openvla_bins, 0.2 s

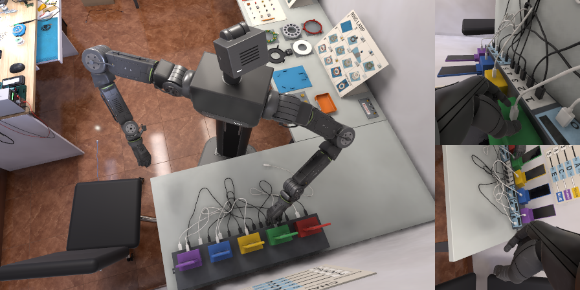R -355 87 1196, -28 64 72, 74 62 -26, 15, tips 13 20 105, 13 59 105, 6 37 62, -8 34 55, -18 33 50. L 270 360 1157, 20 88 43, 97 -25 4, 15, tips 13 -20 105, 13 -59 105, 5 -36 61, -8 -34 54, -19 -34 47. Base. Camera 2103, -1 -38 -93

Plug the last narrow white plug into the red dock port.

128 128 128 128 128 128 49 128 128 128 128 128 128 128 128 128 128 128 128 128 128 128 125 108 122 125 129 133 48 128 128 128 128 128 128 128 128 128 128 128 129 129 129 131 128 128 128
